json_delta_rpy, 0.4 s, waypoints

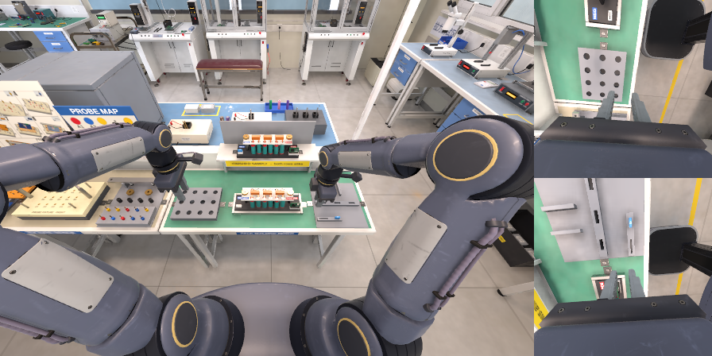R 438 -187 104, 0 1 -100, -100 1 0, 20. L 418 272 186, 0 0 -100, -100 0 0, 30. Base. Head 0 50. Camera 50 0 696, 64 0 -77, 0 -100 0

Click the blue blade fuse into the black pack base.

{"right": {"position": {"x": -21.8, "y": -78.0, "z": -39.1}, "rotation": {"roll": -0.3, "pitch": -0.1, "yaw": -0.5}}, "left": {"position": {"x": 0.0, "y": 0.3, "z": -0.1}}, "base": {"forward": -0.1, "left": -0.4, "turn_left": 0.0}, "head": {"pan": -0.9, "tilt": 0.0}}
